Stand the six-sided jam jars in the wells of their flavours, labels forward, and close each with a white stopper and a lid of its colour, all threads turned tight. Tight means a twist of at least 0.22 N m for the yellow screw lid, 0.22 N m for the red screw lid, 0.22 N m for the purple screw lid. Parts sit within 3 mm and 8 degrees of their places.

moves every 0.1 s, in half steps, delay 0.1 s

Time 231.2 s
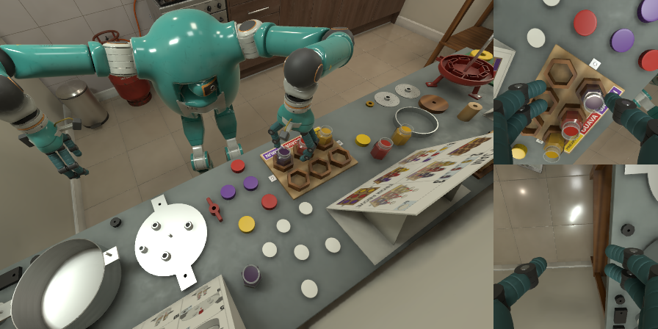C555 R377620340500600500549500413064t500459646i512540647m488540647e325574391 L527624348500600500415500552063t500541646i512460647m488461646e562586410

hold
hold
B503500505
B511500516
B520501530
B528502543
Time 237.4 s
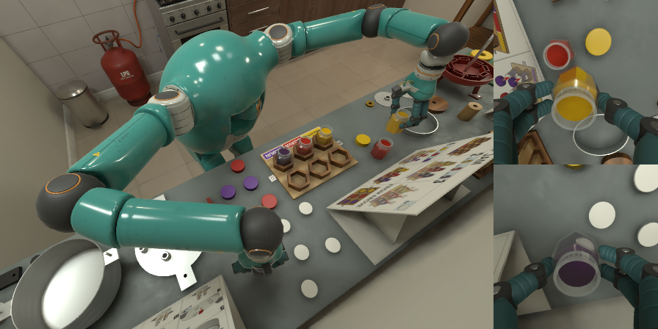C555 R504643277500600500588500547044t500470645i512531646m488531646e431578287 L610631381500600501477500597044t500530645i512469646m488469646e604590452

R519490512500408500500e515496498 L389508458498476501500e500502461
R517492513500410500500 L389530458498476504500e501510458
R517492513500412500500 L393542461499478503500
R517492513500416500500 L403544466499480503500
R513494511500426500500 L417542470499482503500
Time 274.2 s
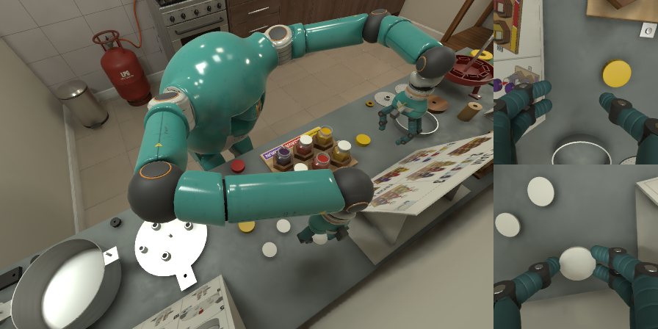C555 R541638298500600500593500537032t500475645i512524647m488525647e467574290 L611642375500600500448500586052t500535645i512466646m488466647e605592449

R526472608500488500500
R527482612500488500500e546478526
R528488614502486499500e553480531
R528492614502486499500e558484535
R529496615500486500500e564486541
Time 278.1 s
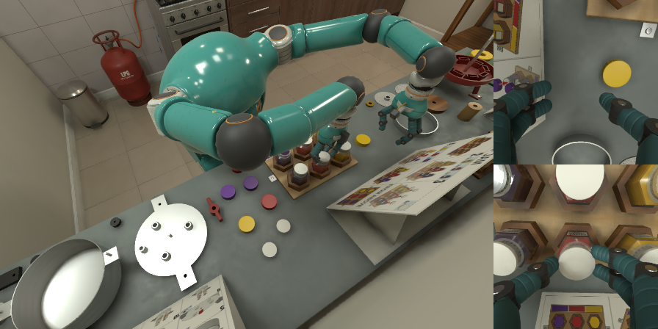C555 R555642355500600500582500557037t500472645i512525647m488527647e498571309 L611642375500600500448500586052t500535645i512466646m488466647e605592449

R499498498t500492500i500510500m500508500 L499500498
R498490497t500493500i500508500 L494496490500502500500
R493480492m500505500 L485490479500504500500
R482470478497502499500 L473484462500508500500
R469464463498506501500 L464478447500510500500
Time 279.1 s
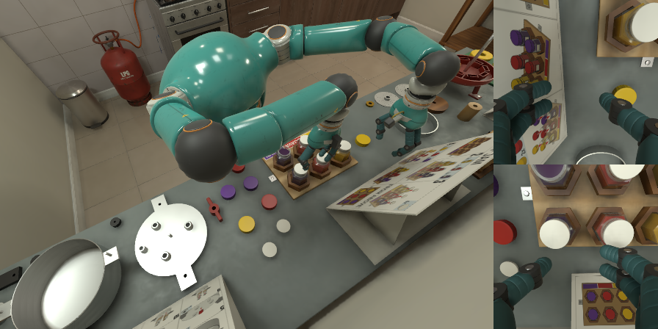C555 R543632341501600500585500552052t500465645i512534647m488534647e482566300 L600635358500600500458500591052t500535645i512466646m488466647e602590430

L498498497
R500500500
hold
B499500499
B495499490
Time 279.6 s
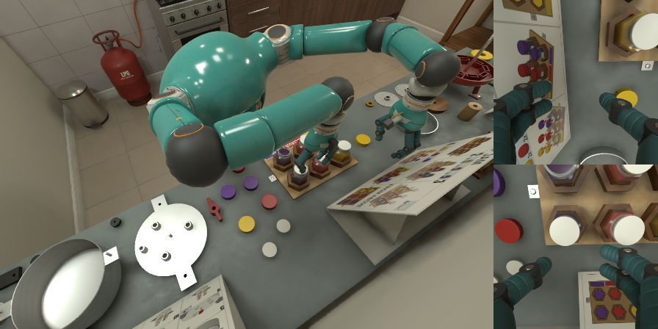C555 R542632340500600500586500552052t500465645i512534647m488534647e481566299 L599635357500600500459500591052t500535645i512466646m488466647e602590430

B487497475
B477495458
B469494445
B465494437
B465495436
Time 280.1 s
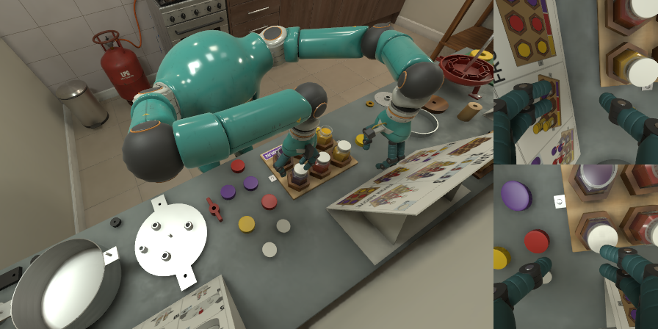C555 R521632337500600500592500539052t500465645i512534647m488534647e450566306 L579635345499600500472500596052t500535645i512466646m488466647e590590415

B468495441
B474495452
B482497467
B492499484
L506504499500500500500
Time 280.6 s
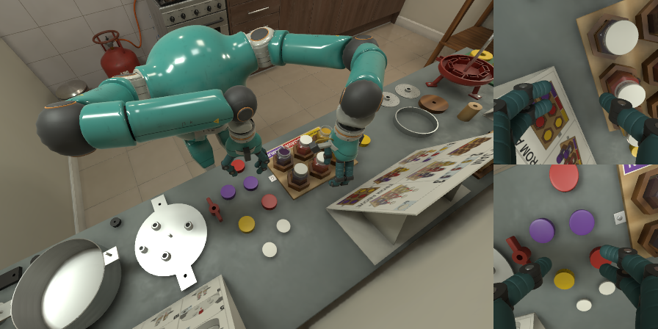C555 R493632337501600499598499522053t500465645i512534647m488534647e421566317 L551634335500600500490500599052t500535645i512466646m488466647e577590403

L505504497
hold
hold
hold
hold
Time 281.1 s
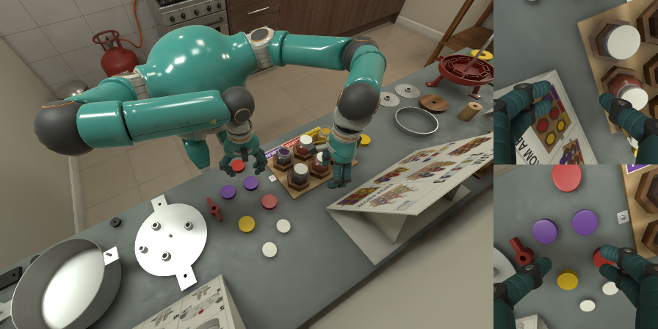C555 R493632337500600500598500522053t500465645i512534647m488534647e422566317 L552635334500600500490500599052t500535645i512466646m488466647e578590403

hold
R489502493500502500500 L488506491
R475506485500504500500 L472512480500502500500
R456512473501508502500 L451520464500504500500
R439516464501512502500 L433528449500506500500
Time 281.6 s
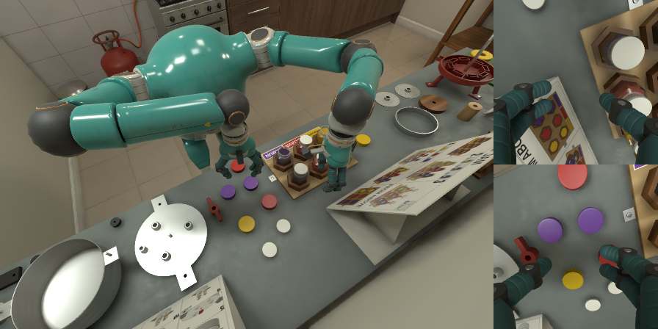C555 R488634334500600500598500519053t500465645i512534647m488534647e417567316 L547637330500600500491500600052t500535645i512466646m488466647e574591397

R423518453500516500500e414510493 L419534438500506500500
R413520447500518500500e406512498 L412536434500506500500
R418520451500516500500e413514503 L414536437500506500500
R432518459500512500500 L425532444499506498500
R452512470500510500500 L446524460
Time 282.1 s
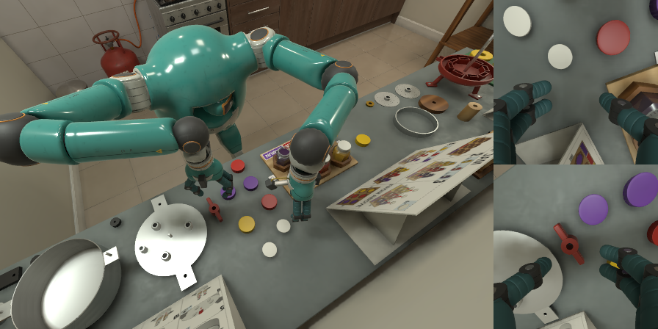C555 R466639320501600500600499504053t500465645i512534647m488534647e394571315 L523647312500600501497499600052t500535645i512466646m488466647e557596380

R468508482 L464514475498504501500
R486504492499502503500 L484506489
R496500498
hold
R500500500
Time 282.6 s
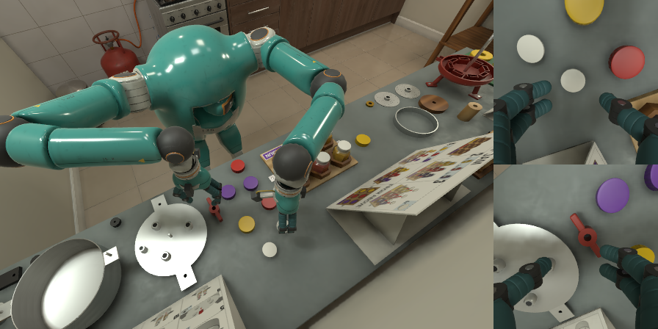C555 R463640319500600500600500502053t500465645i512534647m488534647e390572316 L520648310500600500499500600052t500535645i512466646m488466647e552597377

L500504500t500498500i500503500m500503500
L501518497t500496500
L502538496t500498500
L502560496t500494499i500504499m500504499e502524499
L503572498t500497500i500503500m500503500
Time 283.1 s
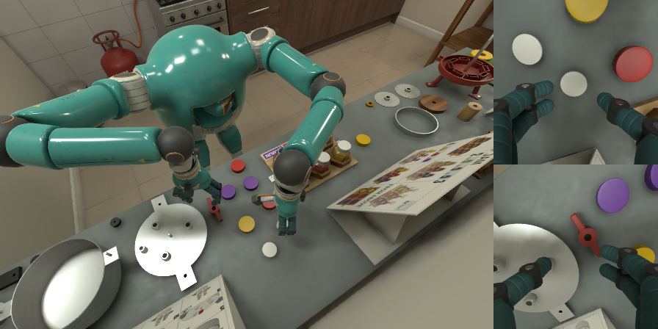C555 R463640319500600500600500502053t500465645i512534647m488534647e390572316 L520656310500600500498500600046t500532645i512469646m488469646e552600376

L502556499t500496500i500505500m500505500
L502534499t500496501
L502514499499500498500i500504500m500505500
L500504500t500496500i500504500m500505500
Lt500500501i500504500m500500501
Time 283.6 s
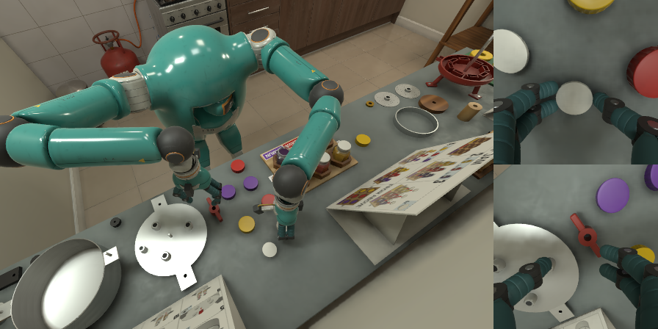C555 R463640319500600500600500502053t500465645i512534647m488534647e390572316 L520665310500600500499500600036t500527646i512474646m488474647e552605376

Lt500501500i500504500m500499500
Lt500496499i500502500m500503499
L501500502t500488496i500506498m500509497
L503492505t500483495i500510497m500513497
R502500499 L506478510m500512497
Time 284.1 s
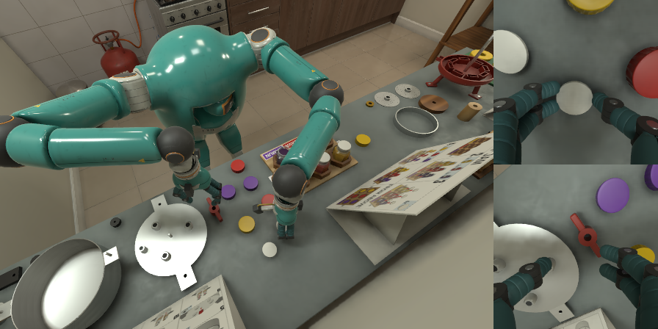C555 R463640319500600500600500502053t500465645i512534647m488534647e390572316 L521664310500600500499500600033t500525645i512475646m488475646e553604377

R514502492500504500500 L512456523500498500500t500485495i500511497m500512497
R529504483502508499500 L521440539t500485495i500512497m500513497
R552508469501512497500 L531426556500498500500
R574510456499516498500e572502488 L536418569501498502500t500484494i500513496m500514496e558456551
R589512445498520501500e591504488 L540422576501496502500t500483494e561456559
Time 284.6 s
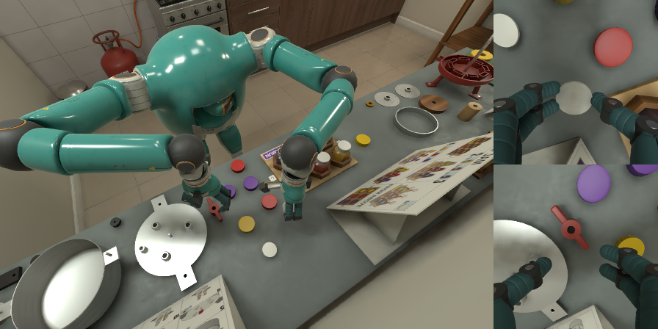C555 R474641312501600501600499493053t500465645i512534647m488534647e400573313 L527647322500600499497501600032t500525645i512476646m488475647e564596386

R597512440500522500500e602514491 L543430581
R601514438500522500500e605522496 L547448588502496499500
R601516438500522500500e607526504 L550468593
R594514442497522499500e604528511 L555486600501496502500
R582512449497520499500e594528517 L558496605501496502500
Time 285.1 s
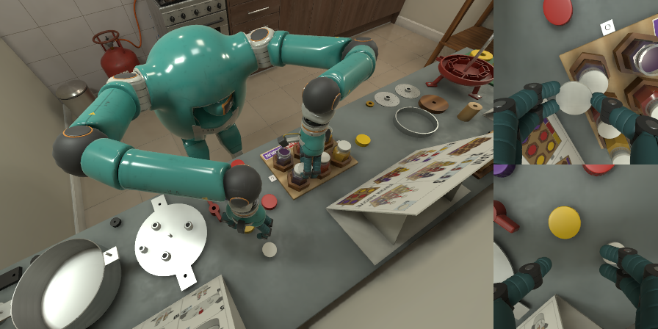C555 R502645294500600501596501471053t500465645i512534647m488534647e429579313 L542635349500600499493501600032t500524645i512476646m488475647e581590407

R560506464499514498500 L558500605501496502500
R538506478499508498500 L558502605503496501500
R518504487497504499500 L559504604502496499500
L558506603502496499500
L552512592
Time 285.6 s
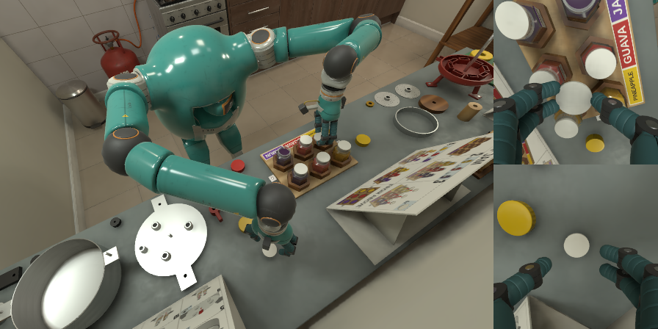C555 R510646289500600500594500465053t500465645i512534647m488534647e441583316 L556635375500600499490501599032t500524645i512476646m488475647e590588440

L543518577503498501500
L530518554
L519516533500498500500
L508510514
hold
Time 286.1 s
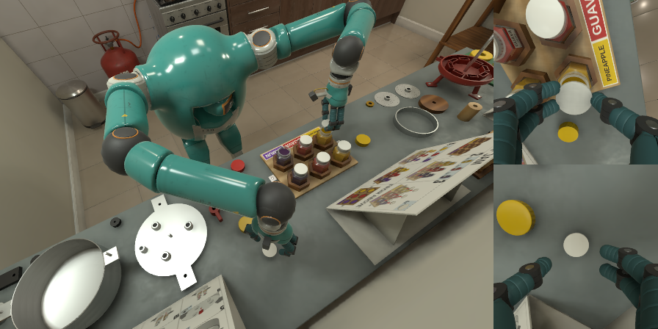C555 R510646289500600500594500465053t500465645i512534647m488534647e440583316 L563639388500600499488501599032t500524645i512476646m488475647e589585458

L500500500502500499500
hold
hold
hold
L499504498
L499508498
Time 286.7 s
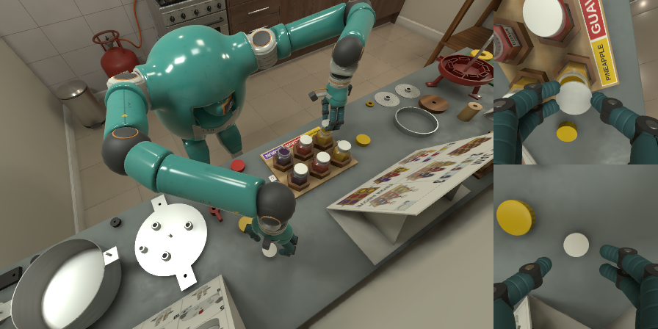C555 R510646289500600500594500465053t500465645i512534647m488534647e440583316 L562640388500600500488500599032t500524645i512476646m488475647e589585458

L499510498
L500512500
L500512500
L500510500
L500510500
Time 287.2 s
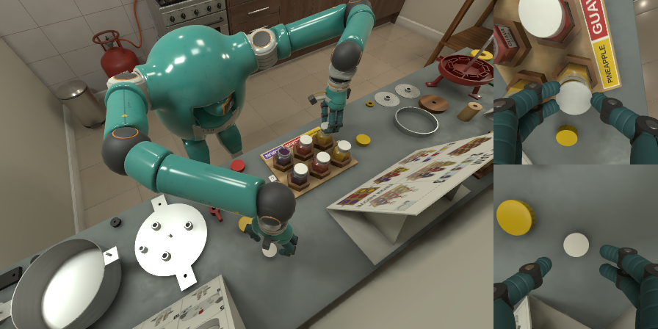C555 R510646289500600500594500465053t500465645i512534647m488534647e440583316 L562642388500600500488500599032t500524645i512476646m488475647e589586458

L500510500
L500512500
L500512500
L500512500
L500510500
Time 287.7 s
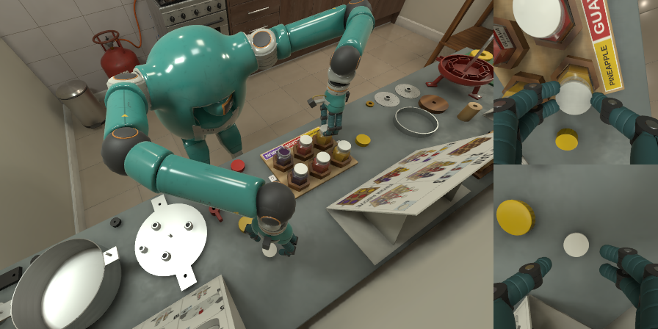C555 R510646289500600500594500465053t500465645i512534647m488534647e440583316 L562645388500600500488500599032t500524645i512476646m488475646e589587458

L501498502
hold
hold
hold
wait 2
R500518500t500502500i500498500m500499500 L500500500t500491497i500507498m500508498
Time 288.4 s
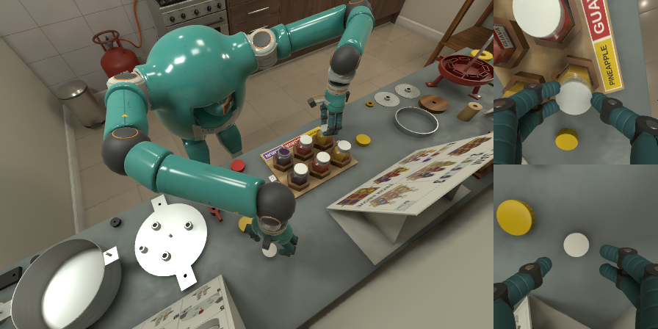C555 R510646289500600500594500465053t500465645i512534647m488534647e440583316 L562645388500600500488500599032t500524645i512476646m488475646e589587458

R500538500t500507499i500494499m500494499 L500498500t500499500i500501500m500501500
R498558501t500503500i500498500m500498500 Lt500501500i500499500m500499500
R498566501t500508499i500493499m500493499 Lt500503500i500498500m500498500
R500554500t500504500i500495500m500496500 Lt500503500i500496500m500497500
R500532500m500496500 L500498500t500500499i500500499m500500499
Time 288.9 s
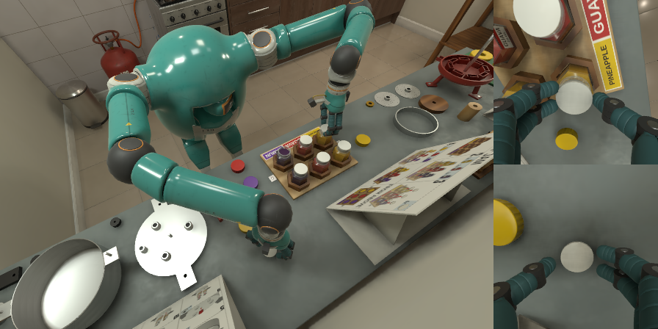C555 R510660289500600500594500465039t500472645i512528646m488529646e440590315 L562645388500600500488500599038t500528645i512473646m488472647e589587458

R500514500t500504501i500496501m500496501 L503490498t500507500i500493500m500493500
Ri500496501m500496501 L508480493498496501500t500512500i500489500m500489500
Rt500499500i500496500m500501500 L518470480499490503500
Rt500501500i500499500m500499500 L531462463501486502500
Rt500508497i500494498m500494498 L550466443500478500500
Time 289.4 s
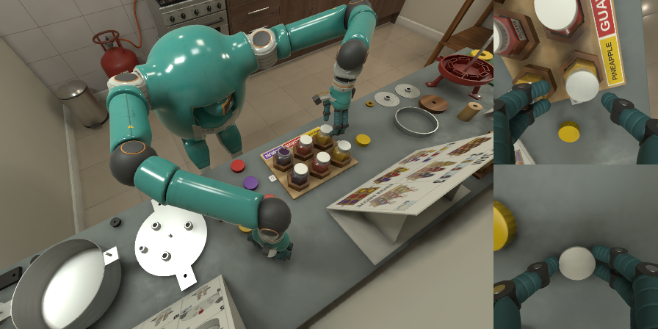C555 R510661289501600500594499465036t500473646i512525647m488527647e440591315 L568637382499600500480500598060t500539645i512462646m488462647e589587454

R498502501t500516495i500490497m500489497 L563474430500472500500
R500492504501498502500t500519494i500486496m500486496 L565488429500472500500
R502478515501494502500m500486496e500478504 L559498435500474500500
R509460539500484500500t500511497i500491498m500489498 L543502451500480500500
R513448562500474500500 L528502469499488498500
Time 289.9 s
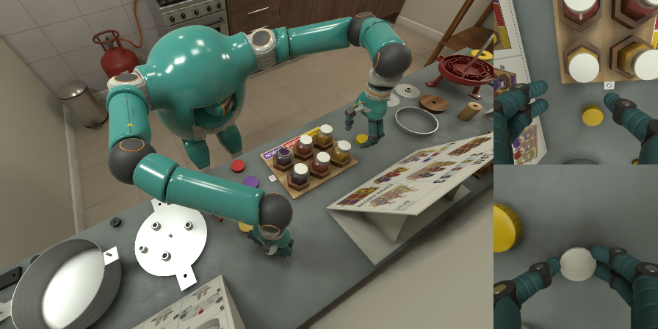C555 R510657294500600500596500471032t500476645i512524646m488526646e440587315 L582635366499600500459499591061t500540645i512462646m488461646e590591439

R519442587500464500500 L515500486499494498500
R522444603500456500500
R523446614500452500500
R524446616501452502500t500513496i500490497m500488497e520462523
R524448616503452501500t500511497i500492498m500490497e530464527
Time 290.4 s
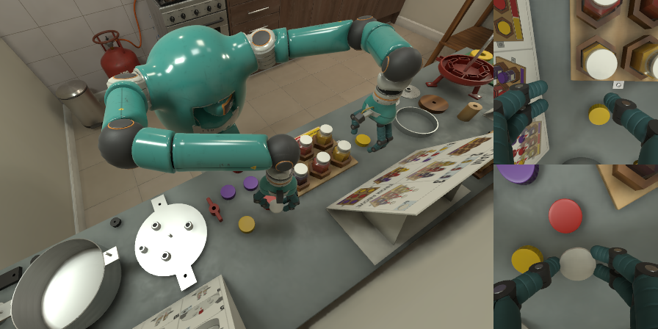C555 R516642321500600499599500511033t500475645i512524646m488526647e442577319 L584635364499600500457500590061t500540645i512462646m488461646e590591437

R526452615503452501500e533464532
R524462616503452501500e538474533
R524472616500452500500
R523492610500454500500
R521508594502460499500
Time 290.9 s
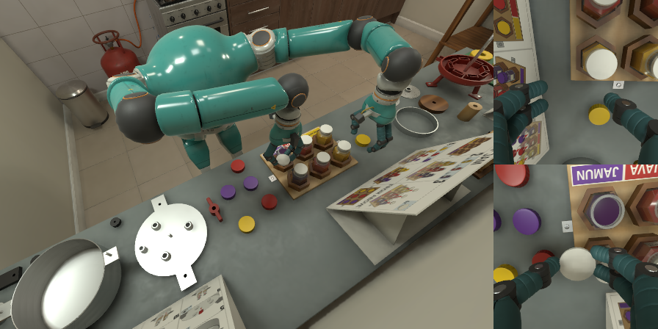C555 R523633353500600499584501554033t500475645i512524646m488526647e453571328 L584635365500600500457500590061t500540645i512462646m488461646e590591437

R516516567502472499500
R510516541502484499500
R504510519500492500500
R500504504
hold
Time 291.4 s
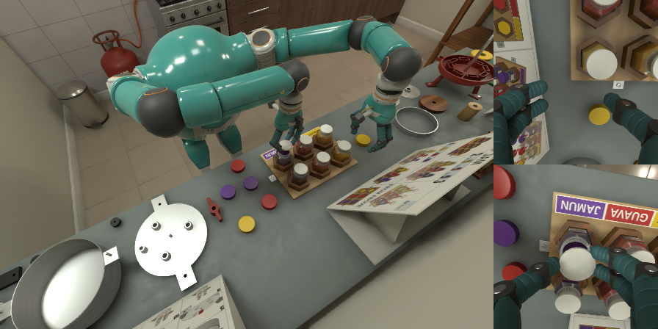C555 R525636363500600499575500566033t500475645i512524646m488526647e458573331 L584635365500600500457500590061t500540645i512462646m488461646e590591437

hold
R499502498
R498506497
R498510497
R499512498
R500512500
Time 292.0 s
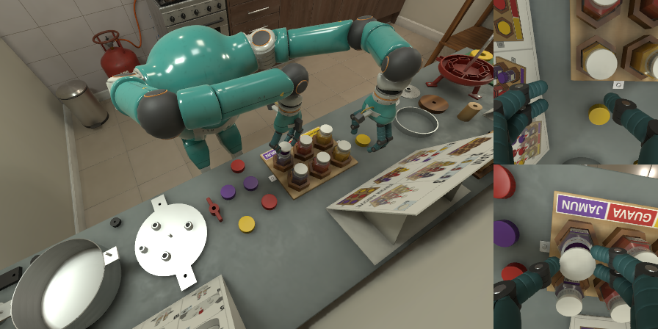C555 R525638363500600500575500566033t500475645i512524646m488526647e458574331 L584635365500600500457500590061t500540645i512462646m488461646e590591437

R498512501e500500500
R500510500e500500500
R500510500e499502498
R500512500e502504499
R500512500
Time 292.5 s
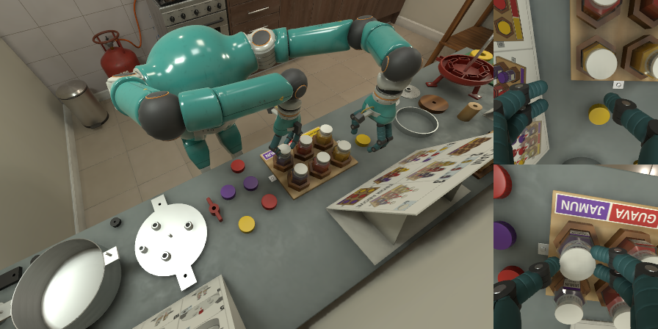C555 R525641363500600500575500566033t500475645i512524646m488526647e458574330 L584635365500600500457500590061t500540645i512462646m488461646e590591437

R500512500
R500512500
R500500500t500514495i500490497m500488496
Rt500515495m500487496
Ri500490497
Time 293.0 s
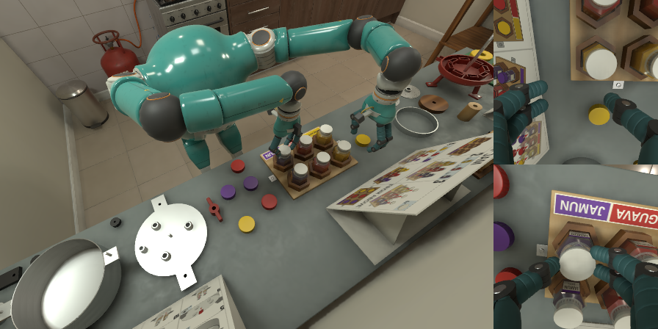C555 R525642363500600500575500566032t500475645i512523646m488526646e459575330 L584635365500600500457500590061t500540645i512462646m488461646e590591437

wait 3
R499500498t500512496i500492498m500490497
R499498498t500505499i500497499m500496499
Rt500499500i500501500m500501500
R500498500t500498500i500502500m500502500
Rt500497500i500503500m500503500
R500498500t500500499i500500499m500500499
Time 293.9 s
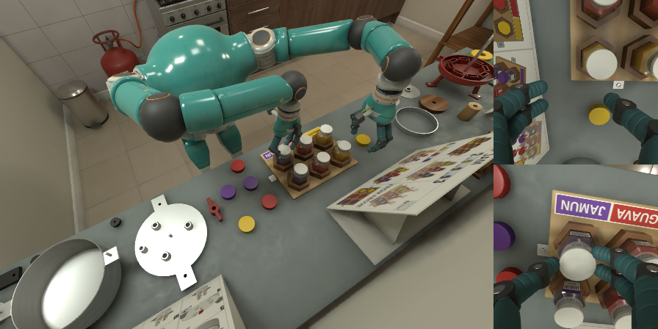C555 R525642363500600500575500566036t500473645i512525646m488528646e458575330 L584635365500600500457500590061t500540645i512462646m488461646e590591437

R496490498t500496500i500504500m500504500
R490480494500496500500t500488500i500512500m500511500 L497500499
R475468485503490501500m500510501 L484498493500504500500
R457462474503484501500t500491500 L468496484500508500500
R435468461500478500500t500496500i500505500e435482464 L439496471499514498500
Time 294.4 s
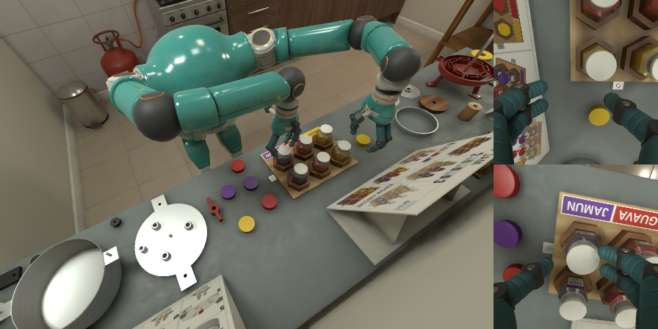C555 R521636360500600501572500569057t500463645i512536646m488537647e452572327 L582635364499600500459500591061t500540645i512462646m488461646e590591435

R418478451500470500500e416488457 L413496459499518498500
R405492445500466500500e404502452 L397498452500522500500
R401506442500464500500e396510454 L388500448500524500500
R401512442501464502500e394512463 L385500447500526500500
R401512442501464502500 L385500447502526499500
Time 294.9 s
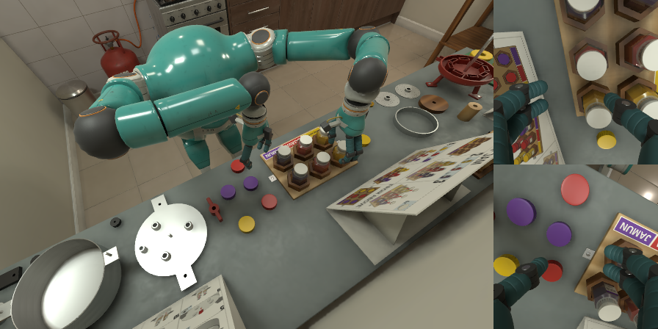C555 R494634345500600501545499589061t500460645i512539646m488538647e426572315 L553635350500600500480501598061t500540645i512462646m488461646e585593415

R400512441498464501500 L385502447500526500500
R398514442498466501500 L385506447501524502500
R399514443501466502500e385516498 L392520450501524502500e444504417
R401512442501464502500e385514510 L397534452500524500500
R408512447499466503500e398514516 L407546457498520501500
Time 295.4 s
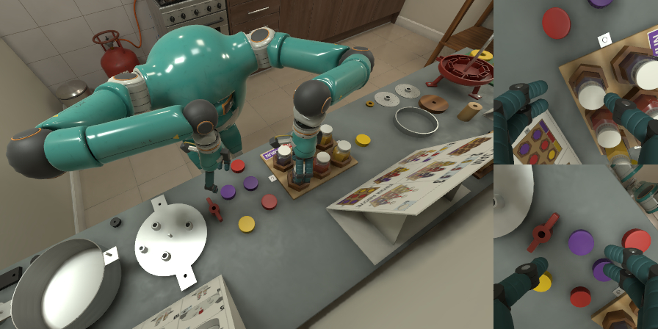C555 R469637331500600501517499599061t500460645i512539646m488538647e394578313 L526638337500600501501499600061t500540645i512462646m488461646e570595391

R421510454498472501500e413510521 L421552465498518501500
R443506466500480500500 L445542474498512501500
R463506480501486502500 L467530483500508500500
R483502491 L484514493
L496504498
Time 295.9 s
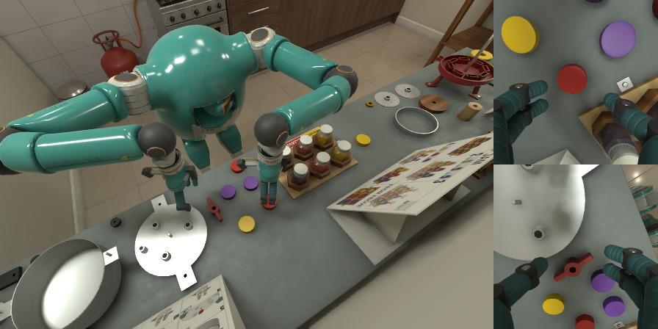C555 R453640322500600501496499600061t500460645i512539646m488538647e378580317 L510648330500600501513499599061t500540645i512462646m488461646e561600383

L500500500
R500500500
L502504499
L504518500t500495500i500504500m500504500
L507536500497500499500t500497500i500502500m500502500
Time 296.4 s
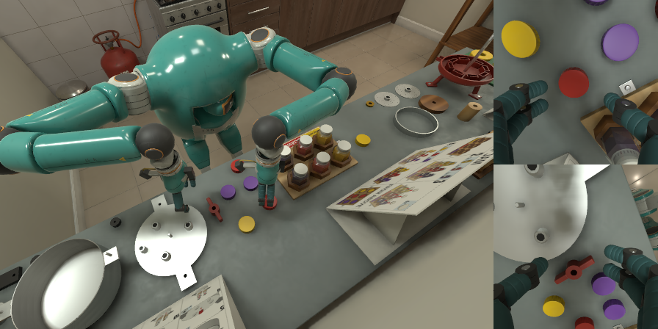C555 R452639321500600500496500600061t500460645i512539646m488538647e379580317 L510649330500600500513500599061t500540645i512462646m488461646e561601383

L508558498t500494500i500505500m500505500
L507568496t500497500i500503500m500503500
L503556498t500495500i500505500m500505500
L500532500t500495500i500505500m500505500
L500514500i500505500m500505500
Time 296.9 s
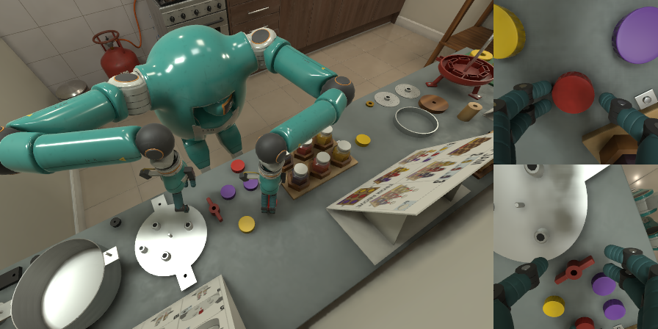C555 R453640321499600500496500600061t500460645i512539646m488538647e379580317 L512663330500600499513501599049t500533645i512467646m488467647e562608384

Lt500495500i500505500m500505500
Lt500499500i500501500m500501500
Lt500490498i500507499m500508499
Lt500481494i500515496m500515496
L500498500t500475491i500519494m500519494
L504490500500496500500i500519495
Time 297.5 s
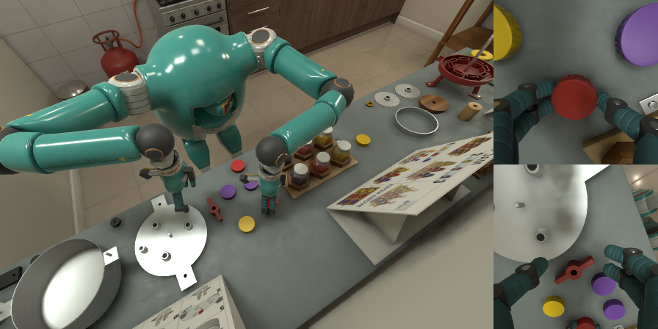C555 R453640321500600500496500600061t500460645i512539646m488538647e379580317 L512664330500600499513501599041t500529645i512470646m488471646e562609384

R503500501500498500500 L510478501500490500500t500475491i500520495m500519495
R514504508499494498500 L524458502501474502500
R531508517499488498500 L539440500501458502500e518462515
R555514530500480500500 L558426503499440503500
R576518541500472500500 L568420509499424503500
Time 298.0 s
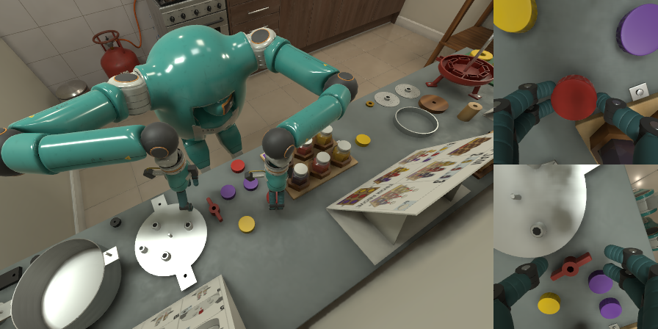C555 R459641325500600500487500599061t500460645i512539646m488538647e386581314 L520651330500600499482501598040t500529645i512471646m488471646e567601387

R583520546500468500500 L572426516499416503500
R580520545499470498500e595506483 L569436522499414503500
R563516535499476498500e574504491 L566450529501412502500
R539510523500484500500e546502496 L563466535499412503500
R518506510 L558484543499412503500
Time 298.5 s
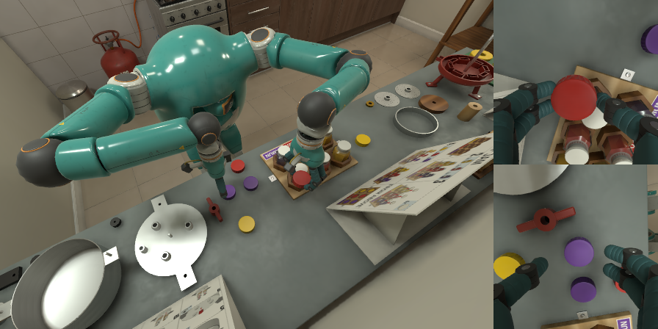C555 R477646335499600500464500593061t500460645i512539646m488538647e408582310 L539636336500600499416501554040t500529645i512471646m488471646e576593399

L554494547499412503500e536490558
L547502556500412504500e536488565
L543504561500414504500
R502498499 L537508559499422503500
L530514554501434502500
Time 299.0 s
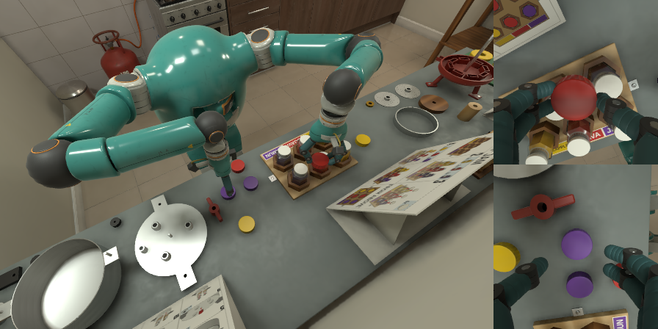C555 R478646335500600500463500593061t500460645i512539646m488538647e408583310 L550636350500600499401500484040t500529645i512471646m488471646e585591416

L519516540501452502500
L512514523500470500500
L506508510500486500500
hold
L500500500
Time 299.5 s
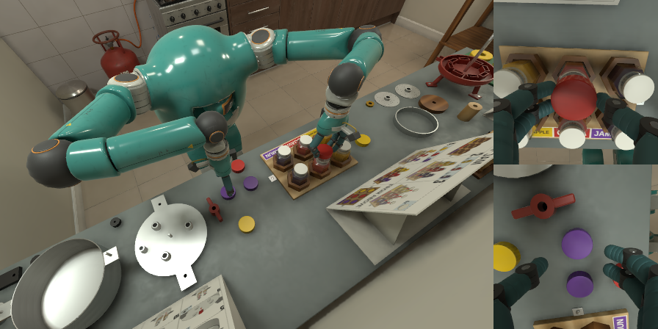C555 R478646335500600500463500593061t500460645i512539646m488538647e409583310 L554639358500600499412500453040t500529645i512471646m488471646e588592423

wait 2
L502504499
L504508500
L503512501
L500512500
L500512500
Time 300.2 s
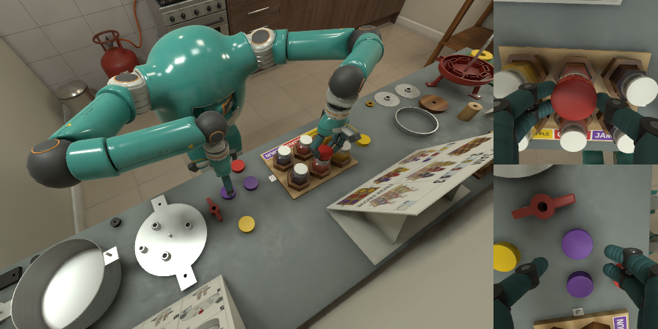C555 R478646335500600500463500593061t500460645i512539646m488538647e409583310 L554641358500600500412500453040t500529645i512471646m488471646e588593423

L500510500
L500510500
L500512500
L502512499
L502514499
